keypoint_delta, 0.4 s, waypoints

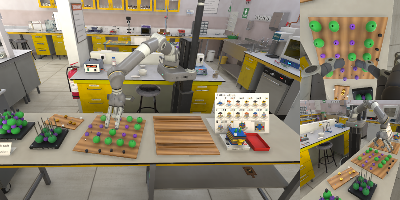R -178 616 862, 0 100 0, -18 0 -98, 27, tips 0 -26 158, 30 125 157, 0 24 160, -30 125 157. Base. Camera 775, 2 49 87, 100 -3 0

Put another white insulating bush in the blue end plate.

R502500500499500499499500499t500500500i500500500m500500500r500500500 B500500409
